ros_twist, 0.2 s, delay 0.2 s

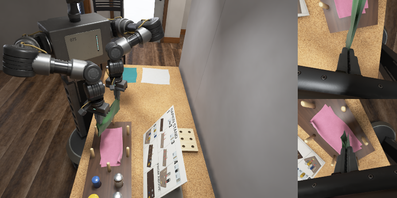R 514 -152 230, -1 0 -100, -87 -50 1, 2. L 412 23 230, 0 0 -100, -87 -50 0, 2. Base. Camera 1128 -414 934, -55 53 -65, 65 75 6

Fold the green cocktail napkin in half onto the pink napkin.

right_twist: {linear: {x: 0.075, y: -0.043, z: -0.002}, angular: {x: 0.00, y: 0.02, z: 0.45}}
right_gripper: {position: 0.000}
left_twist: {linear: {x: 0.005, y: -0.103, z: -0.002}, angular: {x: 0.00, y: -0.03, z: 0.43}}
left_gripper: {position: 0.000}
cmd_vel: {linear: {x: 0.000, y: 0.000}, angular: {z: 0.00}}
